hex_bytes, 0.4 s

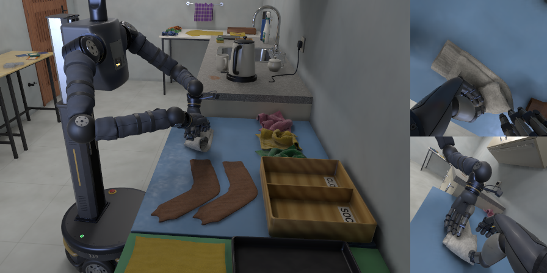R -28 588 1251, 17 92 35, 49 -39 78, 45, tips 15 18 124, 21 78 126, 4 78 125, -13 78 122, -27 80 109. L -44 634 1310, -25 52 -82, -26 -85 -46, 6, tips 15 -37 125, 21 -57 125, 4 -58 125, -13 -58 121, -28 -60 109. Base. Camera 670, 1 43 90, 100 -2 0

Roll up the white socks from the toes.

80672D91C7717B27A88338017D780180080080080080080080D804800800800800800800800800800800ED4800800800800800800800800800800800800800800800800800800
